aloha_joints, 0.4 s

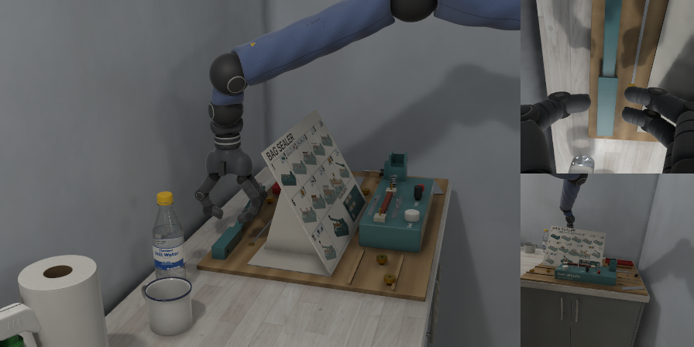R joints 98 3 -125 57 -64 24 -49, 971 0 76, -1 0 -100, -96 -28 1, 41, tips 0 -33 159, 15 31 160, -15 31 160. Torso joints 828. Base. Camera 119 1112 657, 54 -78 -32, -83 -56 -3
[1.702, 0.056, -2.180, 0.992, -1.121, 0.426, -0.860, 0.27, 0.000, -0.033, 0.159, 0.015, 0.031, 0.160, -0.015, 0.031, 0.160, 0.828, 0.000, 0.000, 0.000]

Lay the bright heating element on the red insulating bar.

[1.694, 0.056, -2.181, 0.988, -1.114, 0.419, -0.860, 0.27, 0.000, -0.032, 0.159, 0.015, 0.031, 0.160, -0.015, 0.031, 0.160, 0.828, 0.000, 0.000, 0.000]
